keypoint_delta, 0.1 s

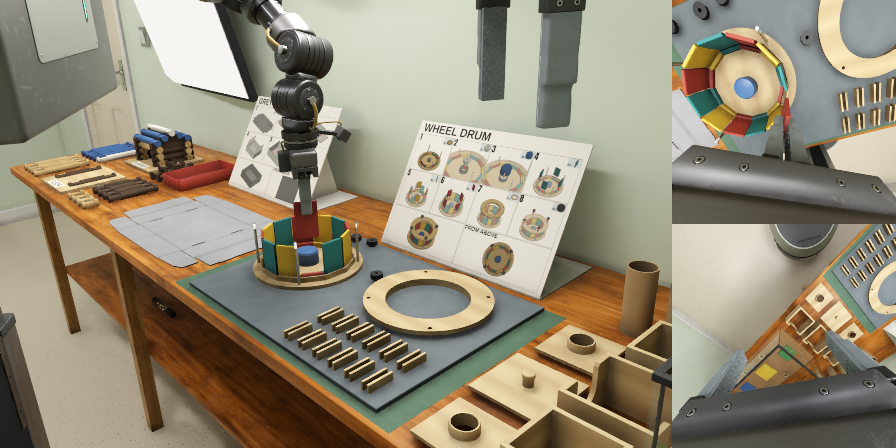R 134 80 464, 0 100 0, -10 0 99, 110. L -82 379 1105, 0 100 0, 15 0 -99, 5. Base. Camera 552, -2 35 94, 100 6 0

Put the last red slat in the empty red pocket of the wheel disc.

R501500500 L503533499499500505500500496
